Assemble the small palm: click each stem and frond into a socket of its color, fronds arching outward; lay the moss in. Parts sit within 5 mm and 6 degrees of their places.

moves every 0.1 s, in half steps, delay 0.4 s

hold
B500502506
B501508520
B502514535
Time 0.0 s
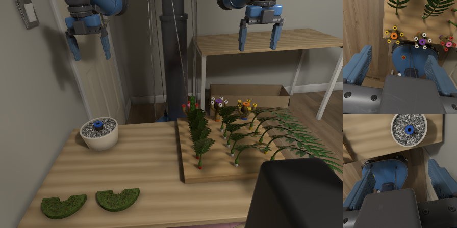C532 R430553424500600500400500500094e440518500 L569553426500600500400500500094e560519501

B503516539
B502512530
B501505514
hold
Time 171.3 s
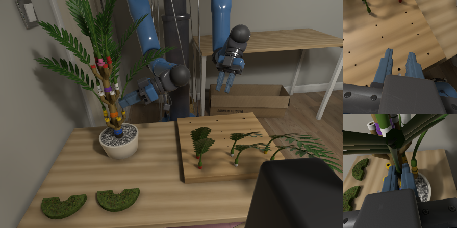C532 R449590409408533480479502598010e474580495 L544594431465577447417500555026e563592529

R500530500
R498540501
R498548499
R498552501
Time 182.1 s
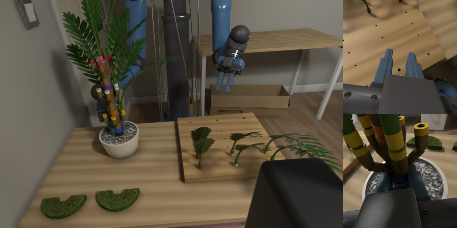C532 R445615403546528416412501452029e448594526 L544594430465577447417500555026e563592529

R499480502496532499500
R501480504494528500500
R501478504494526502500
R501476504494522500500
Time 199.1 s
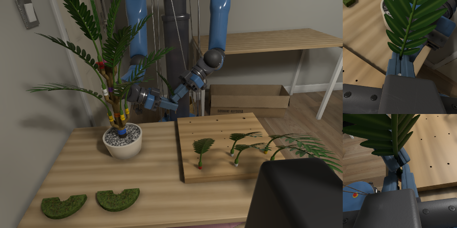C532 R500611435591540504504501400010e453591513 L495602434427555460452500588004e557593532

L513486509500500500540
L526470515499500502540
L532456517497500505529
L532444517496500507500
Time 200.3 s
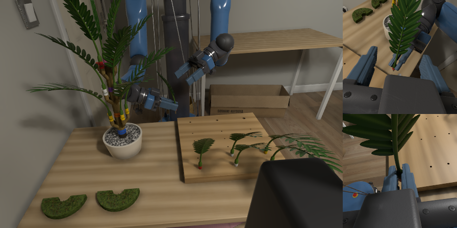C532 R500612435591540504504501400010e453591513 L506581440421544456452500587076e560594535

R497498503 L501502498500498500500
R482494518499506498500 L504510478500490500500
R464488534501516498500 L506522456501480498460
R442470536501522498500 L508532437501470498460
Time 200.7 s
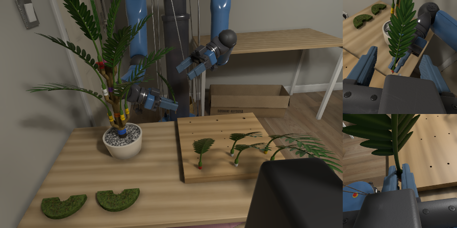C532 R500612435591540504504501400010e453591513 L507578440420541457452500588076e560594534

R428448530499524496500 L512542423503464497460
R425432515499526496500 L514546416503462497500
R428422497499524498500 L514544414503462497500
R435416484500522500500 L516546414503460497463
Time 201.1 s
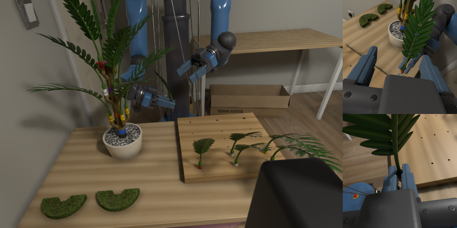C532 R496610439592540499498501400010e452593519 L507580435424542451446500584076e560593534

R441412476500522500500 L514546416501460498500
R444410469500522500500 L515548418502462499500
R447408464500522500500 L515546418504462499500
R448412459501520502500 L515546418504460499500
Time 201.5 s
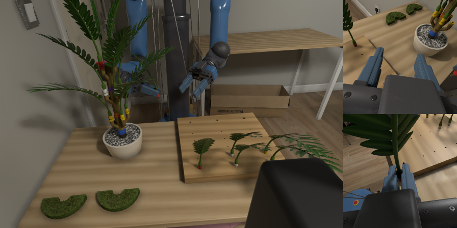C532 R480596443590538481479501402010e450594528 L510590418441545433425499566048e558592530

R447414456501520502500 L513546419504460499500
R444418452501518502500 L513546421504460499500
R441422451500518500500 L515544424504462499500
R439426450500516500500 L511536440504470499500
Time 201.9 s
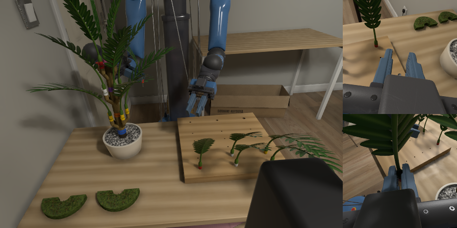C532 R467577436586539466463501407010e445592520 L513600399462547420409499542026e554589522

R436428448500516500500 L508524458502478501500
R438432446500514500500 L504512480
R442440447498514501500 L501502496500496500500
R461456455498512501500
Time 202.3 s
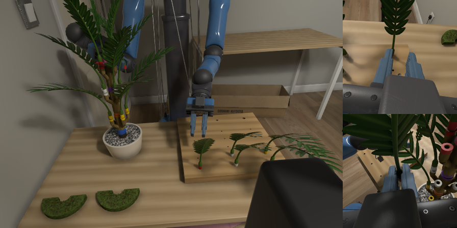C532 R455559426579540454450501413010e436586507 L516611382487550414401499514026e548582508

R482472462500508500500
R505488469
R520500477
R517504487
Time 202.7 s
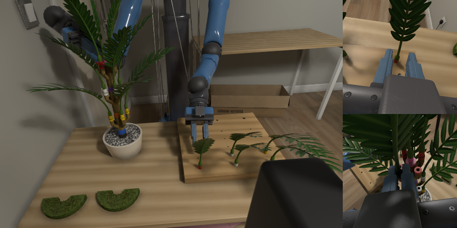C532 R441544414574540446441501419010e426576495 L517614376495551414400498504026e545577502

hold
R501500502
L500498500
hold
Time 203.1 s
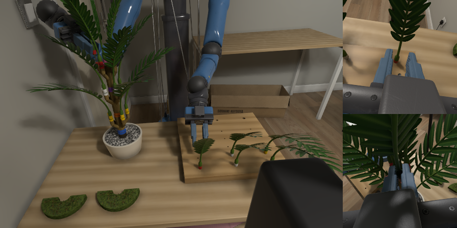C532 R440541407572540444438501421010e426573490 L517614376496551414400498504026e545577502

hold
R501500498500498500500 L500508487
R499502498 L499514477
R499508498500498500500 L498514473500502500500
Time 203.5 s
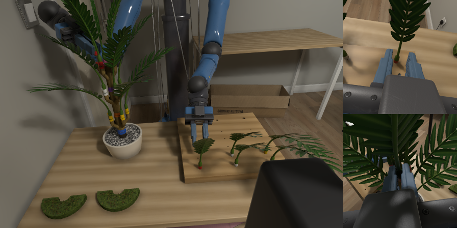C532 R441541407572540444438501421010e426573490 L517614376496551414400498504026e545577502

R500516500 L499514475
R500518500 L499512477
R500518500 L500512479
R501522502 L499510484
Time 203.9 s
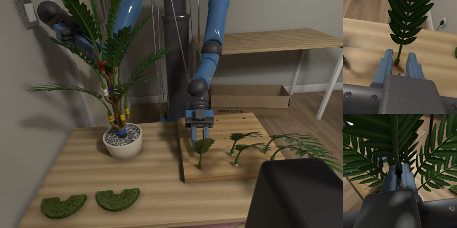C532 R441542406573540445439501421010e426573490 L517616372495551414400498504026e544574499

R501526502 L500506487
R501528502 L500502494
R502538499502500501500
R501544498
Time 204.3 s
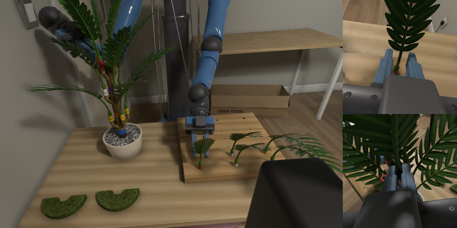C532 R441546406573540445440501420010e427574491 L517619367495551414400498505026e543568492

R501550498
R501552498
R501550498
R501536498
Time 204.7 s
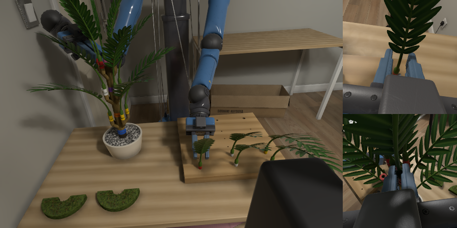C532 R441546406573537443439498421010e428576493 L517619367495550414400498505026e542564489

R501522498
R501508498
R502496499
hold
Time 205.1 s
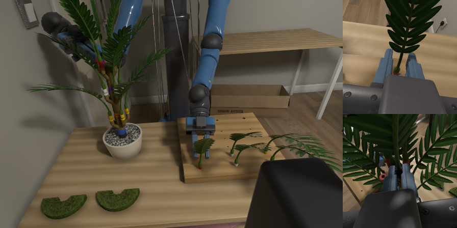C532 R441547406574535442439498421010e428576494 L517619367495550414400498505026e542565489

R501498502
L501498502
hold
hold
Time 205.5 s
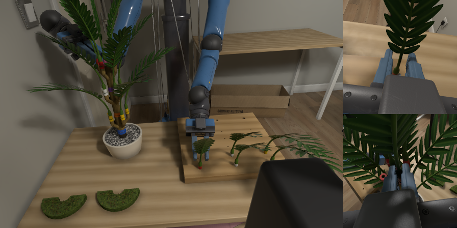C532 R441547406573539444439500420010e427576493 L517620366495551414400498505026e542565489

R501498502500500500500
hold
hold
hold
hold
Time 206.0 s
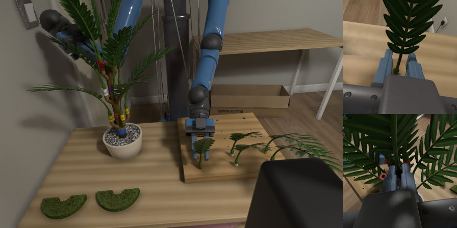C532 R441547406573539444440500420010e427575492 L516620366495551414400498505026e542565489

hold
hold
hold
R501498502500500500512 L501500502500500500474
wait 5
L500498500498500501500
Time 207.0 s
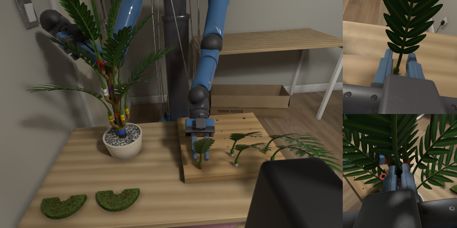C532 R441547406573539444439500420011e427575493 L516620366495551414400498505020e542565489

L501496502496500499500
R497498503 L501488504494500500500
R481490514503500503500 L501472502494500500500
R470484526 L501458502
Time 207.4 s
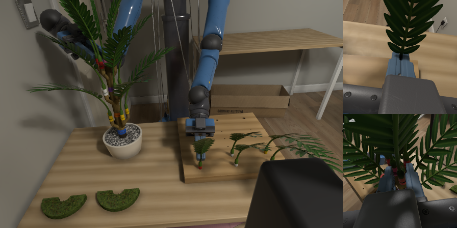C532 R441546406573539444440500420022e427575493 L517620366495551414400498505004e542565489

R479494534 L499452502498502501500
R498512540501498502500 L496460507500504500500
R523534554503494503500 L495474516500512500500
R542552562503492503500 L490484528500520500500
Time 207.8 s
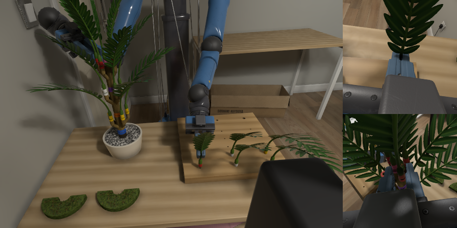C532 R439545408573540445439500420022e426575492 L517616367495547412400498505004e543568492

R553566565504490505500 L487490540500528500500
R559572564504488505500 L482494550500534500500
R562578554501482502500 L480496552500536500500
R563582543500478500500 L480498552500536500500
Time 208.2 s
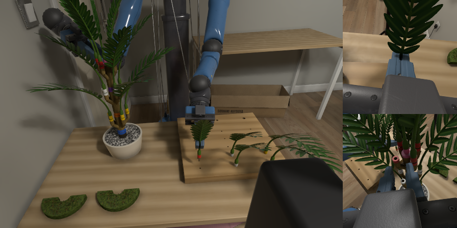C532 R440550418574542447441500419022e427578497 L515609369489548413401498511004e544572496

R565586528500472500500 L480500552500536500500
R565588516499466498500 L481502554500538500500
R566590509499462496500 L479500554500538500500
R566588509499464496500 L481500554500536500500
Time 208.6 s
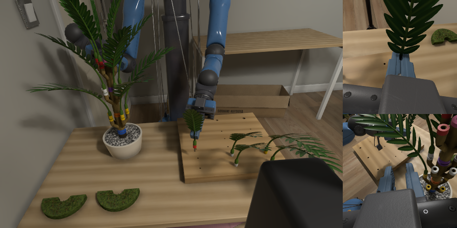C532 R453566431578545456451500413022e437588511 L512607380468548418407498536004e549580505

R565588516499466498500 L481500556500536500500
R563586523499468498500 L481498556500536500500
R562584525499470498500 L481498556500536500500
R559580522500474500500 L482500558502538499500
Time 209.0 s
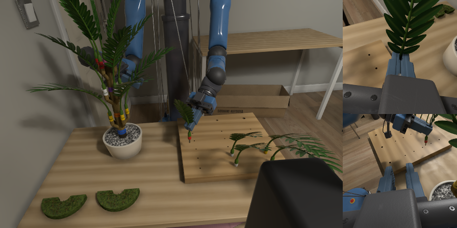C532 R468586435587543477475500403022e444591516 L507607392447548430420499560004e554584511

R547564517500478500500 L484500557502538499500
R533544513500484500500 L486498557500536500500
R516522505500492500500 L485498559501536502500
L485498559501536502500
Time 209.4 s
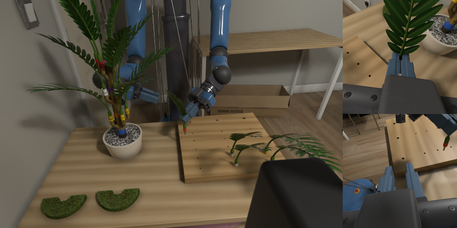C532 R482605439591541499499500400022e448592517 L503607405430548447439499579004e556586514

L486500558502536499500
L486502558501536498500
L484502557500536500500
L482502558500536500500
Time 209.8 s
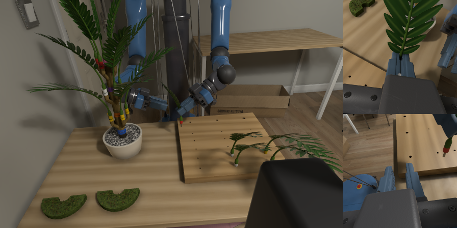C532 R488614441591540508509500400022e450591515 L500607418418547468463499593004e558587515

L481504556500536500500
L481504554500534500500
L482504543502528499500
L487504531502520499500
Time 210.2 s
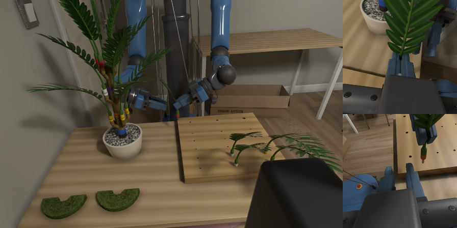C532 R488613441591541508509500400022e450591515 L497607431413548492490499599004e558586515

L494502514
hold
L500500500
hold
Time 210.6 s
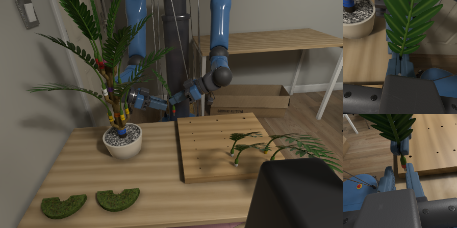C532 R488613441591541508509500400022e450591515 L493608441413548512513498599004e556585513

R502502501
R517508501
R530512501502500499500
R532512503
R528512504
R524510503
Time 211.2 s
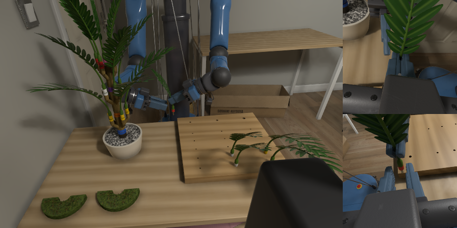C532 R488614441591541508509500400022e450591515 L492608442413548514515498599004e556585513

R517506501
R508504500
hold
hold
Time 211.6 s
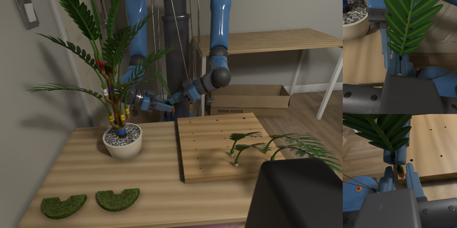C532 R495617442591540508509501400022e452592516 L492608442413548514515498599004e556585513

R501498502500500500478
hold
hold
R500500500
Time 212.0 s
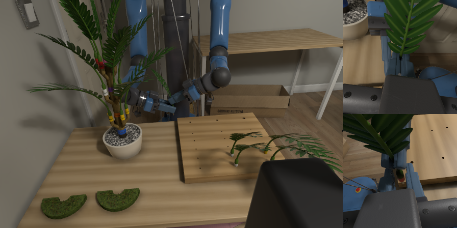C532 R497618442591540508509501400022e452592517 L492608442413548514515498599004e556585513

hold
hold
L500498500500500500514
hold
hold
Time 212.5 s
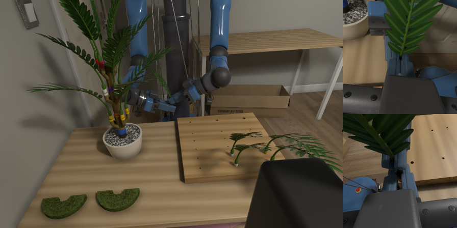C532 R497618442591540508509501400010e452592517 L492608442413548514515498599004e556585513

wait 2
L501500502
L504496501500500500540
L518486499500500500540
L532472494499500502540
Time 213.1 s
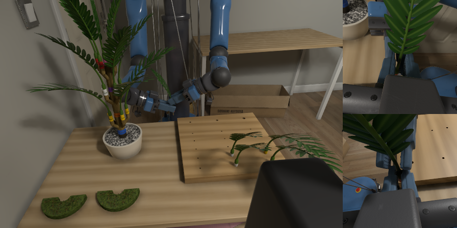C532 R497618442591540508509501400010e452592517 L492608442413548514515498599018e556585513

L538456495499500504529
L536442495501500504500
L530430495502500506500
L526426496500502508500
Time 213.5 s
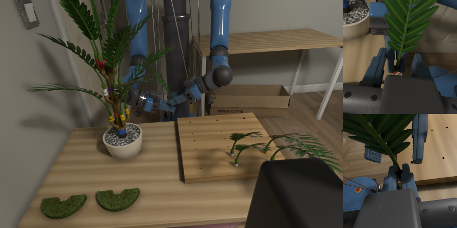C532 R497618442591540508509501400010e452592517 L495606442413548514515498599054e556585513

L522434497500502508500
L518450499502500506500
L508472500
L502492499
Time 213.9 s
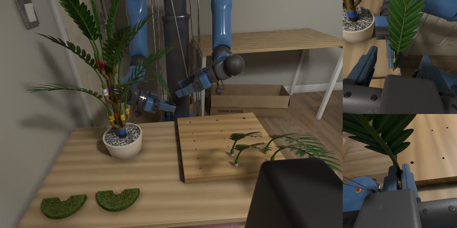C532 R497618442591540508509501400010e452592517 L502593441411544514515498599076e559584511

hold
hold
R490484495500510500500 L505506490499490498500
R478466490500520500500 L512512478499480498460
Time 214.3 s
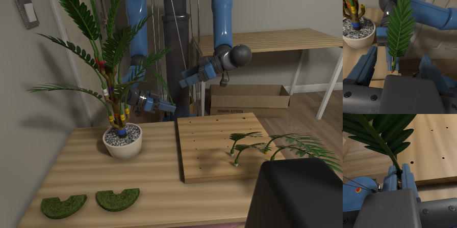C532 R497618442591540508509501400010e452592517 L505584440410541514515498599076e561583508

R467452487500528500500 L520516469499472498460
R462444484499534498500 L524518461499464496460
R461442483499536498500 L527520458499462496460
R461440481500538500500 L527520458501462496467
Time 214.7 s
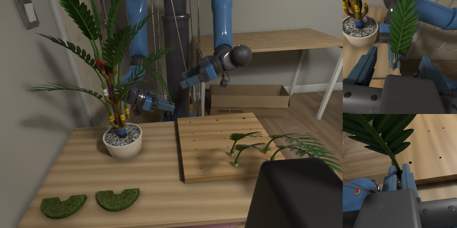C532 R496615441591540504503501400010e452592518 L506585438410542510510498599076e561583509

R459440481500538500500 L527522458501462496500
R457442482500538500500 L529522458501462496500
R455442482500538500500 L529520458501462496500
R453440483499538498500 L530520460501462496500
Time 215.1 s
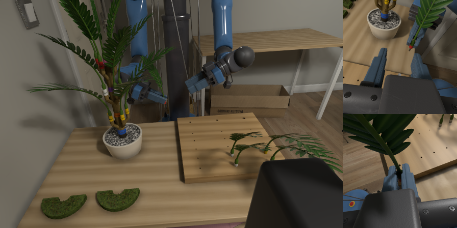C532 R487603438589540480478501403010e452594525 L512589430411544486484499599037e563586514

R449440484498538501500 L530522460501460496500
R447440485498536501500 L530522460501460496500
R445440485500536500500 L530522460503462495500
R445440485500538500500 L531520459503462495500
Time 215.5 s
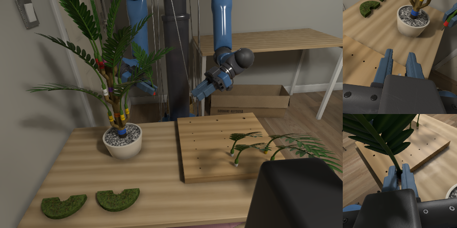C532 R477590434580541455450501413010e452595531 L518594421420547462456499590025e563588519

R447440485500538500500 L532520461501462498500
R449440484500538500500 L531520463501462498500
R455442484500538500500 L531522463503462497500
R461442483498538501500 L533522463503462497500
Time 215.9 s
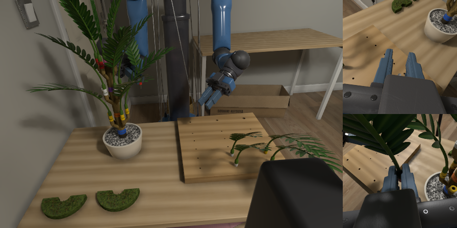C532 R465577430564541434428500431010e451595533 L525599411436550442432499573025e562590523

R467440481498538501500 L533520463503462497500
R473440481500538500500 L533520465503460497500
R481442479500538500500 L533520465504460499500
R487442477500536500500 L533520465504462499500
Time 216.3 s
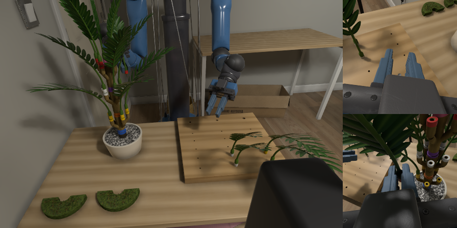C532 R455564427542541419411500454010e450595530 L532604403457553427414500551025e561590524

R490444474500536500500 L534520467504464499500
R493448471500534500500 L532520469504464499500
R497460470500528500500 L526514475504470499500
R498474471501518502500 L518510482502478499500
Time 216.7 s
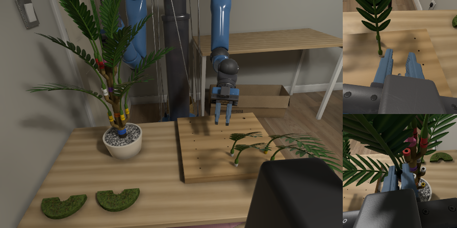C532 R449551422517540410402500482010e450593521 L539608395480555419403500523025e559589521

R497490470501508502500 L510506493502488499500
R496502468 L504502499
R498504480
R500500494 L500498500
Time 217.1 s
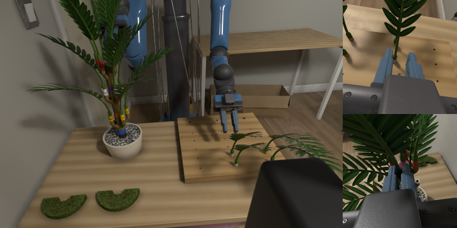C532 R448541416496540409400500504010e452588507 L545612388500558418400500500025e557587516

hold
hold
R501508502 L501508489
R499518502 L499516477500498500500
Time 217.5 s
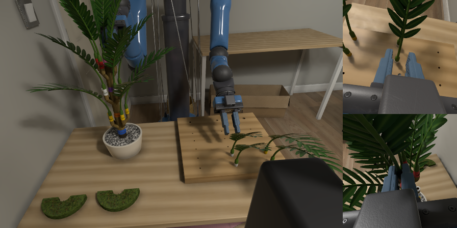C532 R448541410494541409400500507010e453587503 L546613388503558419400501496025e556586514

R498522501 L501518475
R500522500 L499516477
R500524500 L502516480499498498500
R501526502 L501512483
R501528502 L500510485
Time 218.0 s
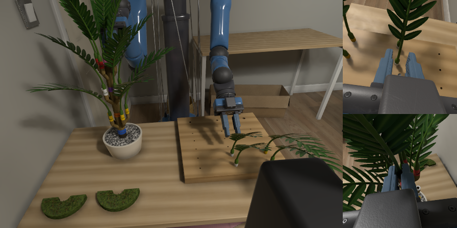C532 R448542411494541409400500506010e453587505 L546614385504558419400501496025e556585512

R499538498 L500510487
R499546498 L501506489
R499550496
R499552496512500498500
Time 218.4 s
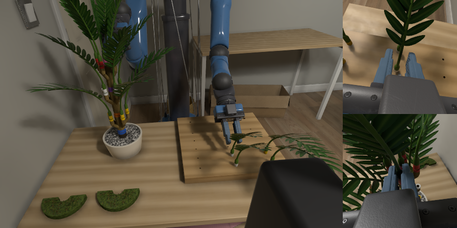C532 R448546411494539408400500506010e453589509 L546618381505558419400501495025e555582507

R498550494
R498538494
R498524492
R498510494
